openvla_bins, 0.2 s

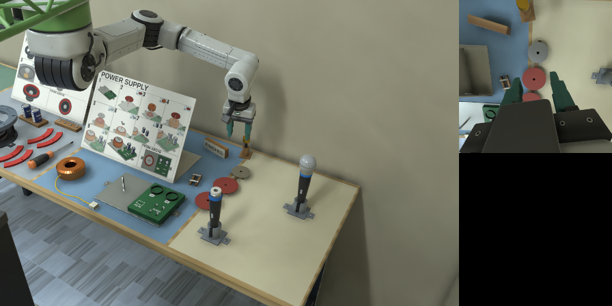R 32 -64 1448, 0 70 72, 96 20 -20, 48. Base. Camera 1808, 5 -82 -57

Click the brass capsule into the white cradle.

137 114 162 134 139 133 131 128 128 128
